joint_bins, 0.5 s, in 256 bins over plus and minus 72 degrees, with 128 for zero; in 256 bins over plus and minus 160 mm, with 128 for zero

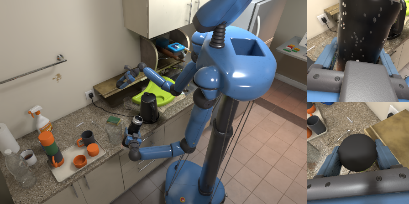R joints 24 17 99 39 -76 134, 655 -316 1139, 75 34 -57, 44 -90 4, 68. L joints 16 1 92 80 -91 -112, 487 104 1071, 26 -95 -17, -90 -17 -41, 76. Torso joints 827. Base. Camera 241 1067 2167, 8 -76 -65, -99 -11 0

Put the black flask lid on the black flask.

114 115 146 148 120 108 159 125 141 107 121 126 111 181 128 128 128 128
